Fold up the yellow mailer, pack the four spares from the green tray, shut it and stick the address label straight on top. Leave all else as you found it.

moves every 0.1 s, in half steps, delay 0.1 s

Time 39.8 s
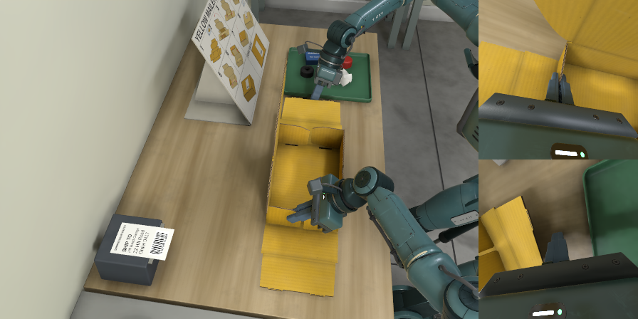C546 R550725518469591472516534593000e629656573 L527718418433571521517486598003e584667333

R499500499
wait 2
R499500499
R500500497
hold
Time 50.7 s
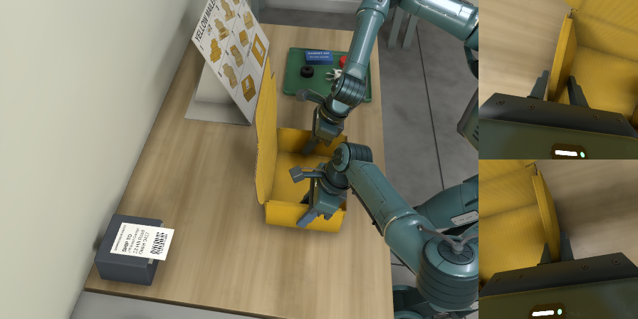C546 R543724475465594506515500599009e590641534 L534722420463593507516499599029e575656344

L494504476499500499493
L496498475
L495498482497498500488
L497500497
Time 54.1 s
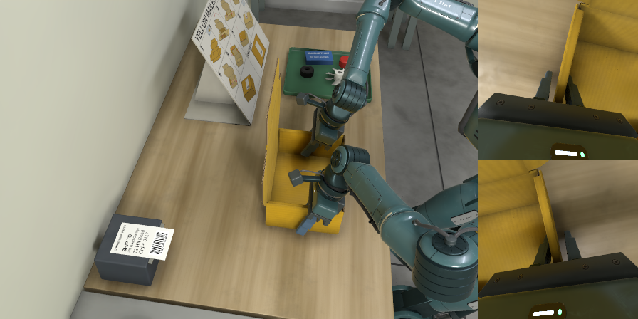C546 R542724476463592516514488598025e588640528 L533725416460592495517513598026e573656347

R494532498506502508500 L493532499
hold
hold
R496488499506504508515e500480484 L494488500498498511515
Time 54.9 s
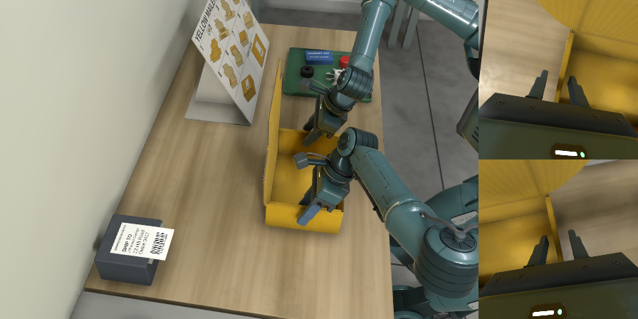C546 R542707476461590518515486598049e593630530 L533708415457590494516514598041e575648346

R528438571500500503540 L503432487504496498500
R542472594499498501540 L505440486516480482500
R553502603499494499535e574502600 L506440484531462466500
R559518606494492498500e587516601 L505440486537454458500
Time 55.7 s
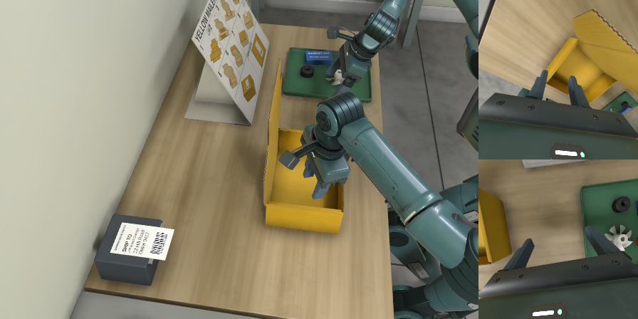C546 R564703518459591508504493600102e633636571 L535680409499598522463479591041e581644339

R559518606494488498500e642604560 L498442485539454457500
R557518607494488498500e645602535 L482448490539454457500
R559518608494488498500 L464456495537454455500
R559516608496490499500 L451468502536454457500
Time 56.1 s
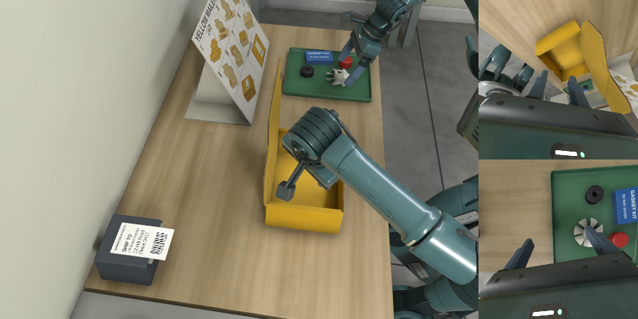C546 R576706541459591500494498600102e664659579 L531668406517584551427476564041e582645338

R555516600496490499500 L442480508536454457500
R533512562496494499500 L440484511539454457500
R510504522 L440488513537454458500
L450500523529462467500
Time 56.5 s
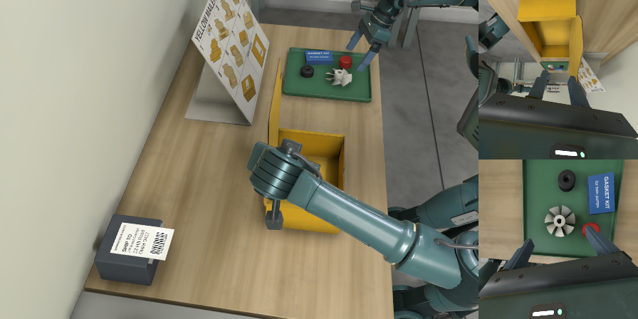C546 R584708555459591495490501599102e679669576 L519664409518560578405491529041e578650341

L464510538521474476500
L485520550511486488500
R500502500 L500526551
L505518531
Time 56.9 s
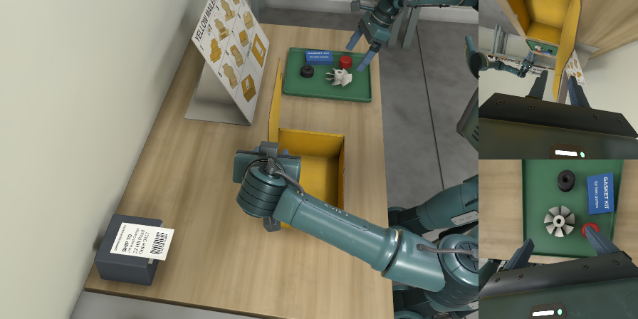C546 R584708555460591496490500599102e678669576 L515668419514550585401500516041e576654343

hold
hold
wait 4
R501500501 L501500499
hold
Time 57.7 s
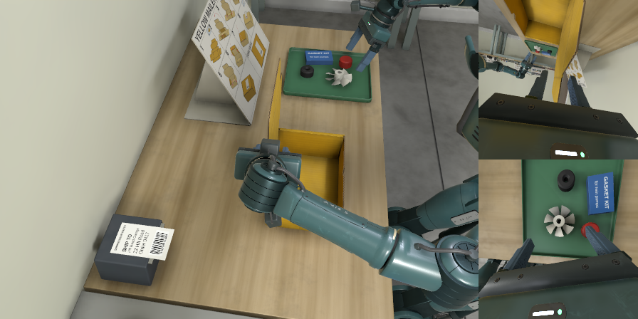C546 R584708555460591496490500600102e679669576 L515669420514550585401500516041e576654343

hold
hold
R479540503
R458578505
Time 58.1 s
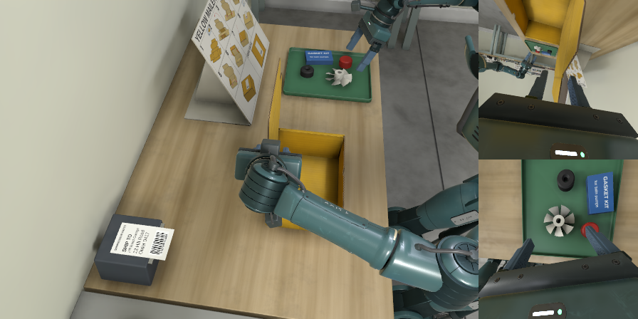C546 R582711555460591496490500600102e677668577 L515669419514550585401500516041e576654343

R458582502
R469564499
R484536497
R496512499501500501500
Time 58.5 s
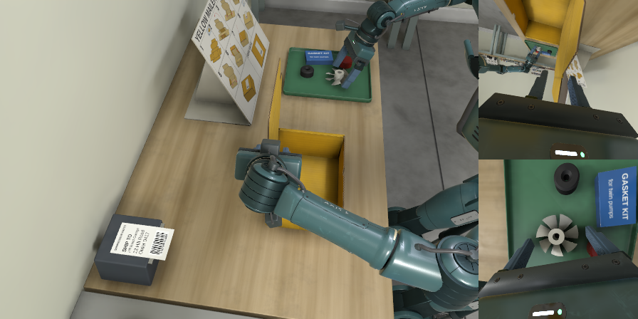C546 R575725556460592496490500599102e669663578 L515669420514550585401500516041e576654343

hold
R500502500500500500460
R500502500500500500460
R500502500500500500461
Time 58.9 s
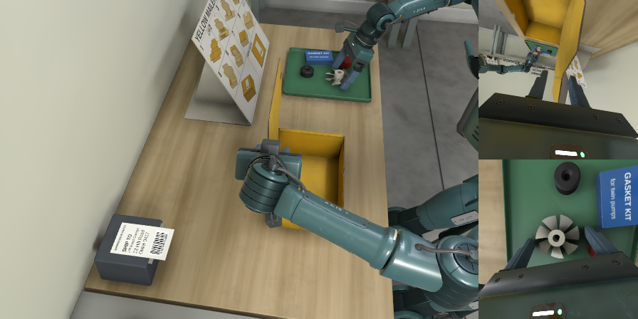C546 R575725555460591496490500599089e669663578 L515669420514550585401500516041e576654343

hold
hold
hold
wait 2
R509458502
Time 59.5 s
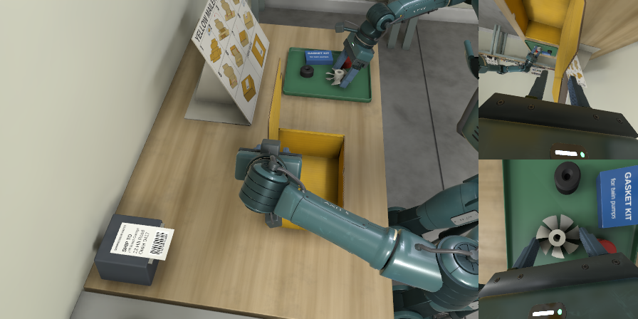C546 R575725555459591496490500599078e669663578 L515669420514550585401500516041e576654343

R512420495
R493424454500504500500
R466450411500508500500
R452460391500508500500
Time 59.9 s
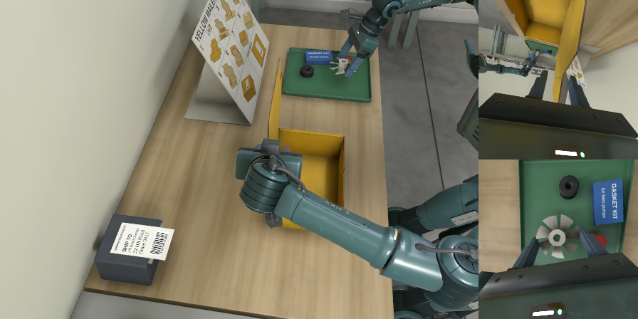C546 R575712549459591497492500600078e665660579 L515669420514550585401500516041e576654343

R452462388500508500500
R454462389500510500500
R454464389500510500500
R454468389499510501500
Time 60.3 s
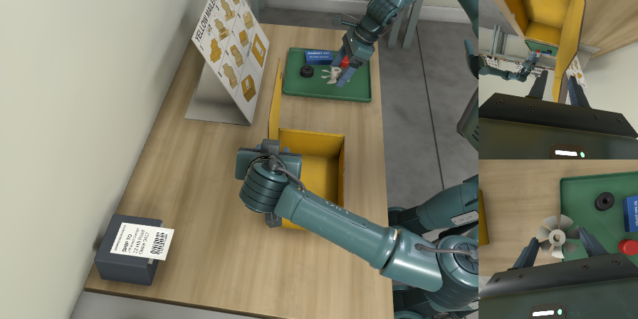C546 R565704524460591500499499600078e638647575 L515669420514551585401500516041e576654343

R452474388499510501500
R451484387499510501500e385456427
R452494385500510500500e390460413
R452500385500508500500e398474404
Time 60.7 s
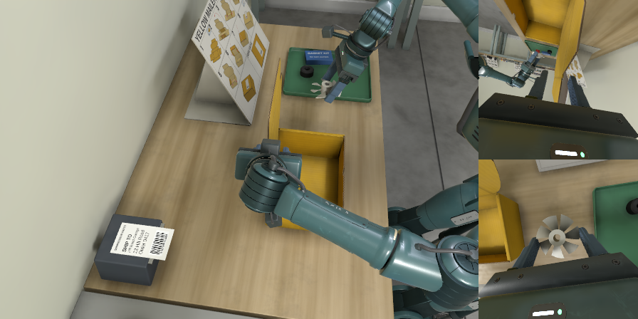C546 R554700500460591503507500600078e612637559 L515669420514551585401500516041e576654343

R452504385499508501500e409486401 Le501494499
R451504384499510501500e417492392
R451502384499508501500e428498388
R452502385499506501500e441504386
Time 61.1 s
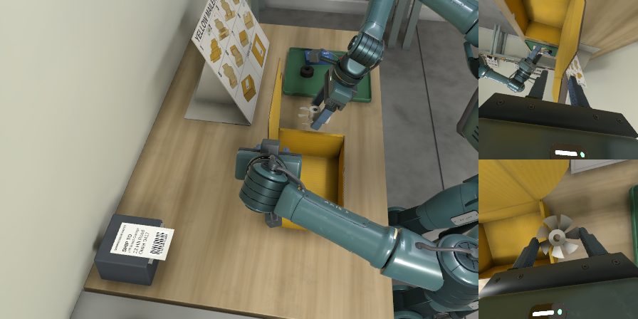C546 R544700474460592506514500599078e593635536 L515669420514550585401500516041e576653343

R455510394
R470538431
R487570472
R496592496
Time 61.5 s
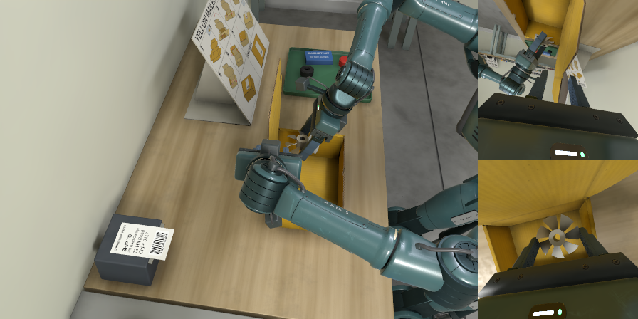C546 R536706455460592507516500599078e586640520 L515669419514550585401500516041e576653343

R499598501
R500576503
R500546503501500501511
R501520501
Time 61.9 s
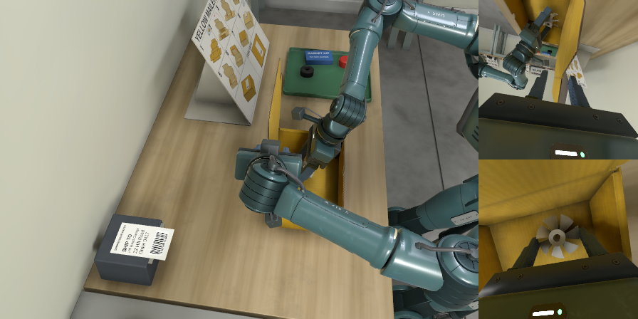C546 R536724455460591506516500599078e583649518 L515669420514550585401500516041e576653343

R500506500
hold
hold
hold
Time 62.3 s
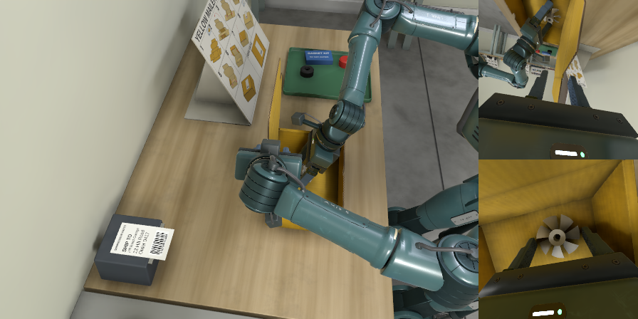C546 R536726455460591507516500599089e583649518 L515669420514550585401500516041e576653343

R503476500
R503454500e507468507
R503444500e509464505
R503440500e509466505
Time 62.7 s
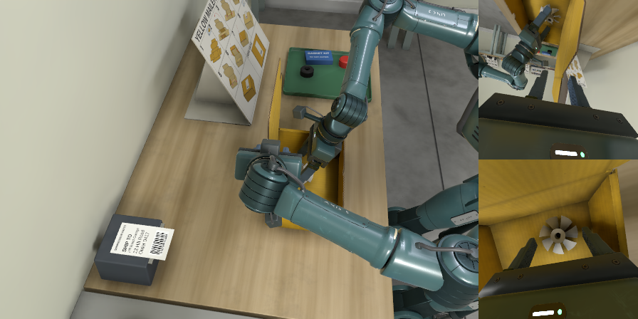C546 R537718455459591507516500599089e584644519 L515669420514550585401500516041e576653343

R505424507e514460515
R505412521500496497519e522454530
R515438564501478496500
R528474607504460496500
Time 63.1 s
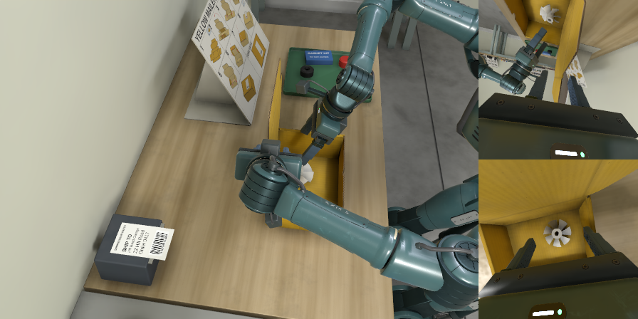C546 R538702462460592504509499600103e589636528 L515669419514550585401500516041e576653343

R532492630504452496500
R533496628504450493500
R534494627504450493500
R533494628505450494500e598522600
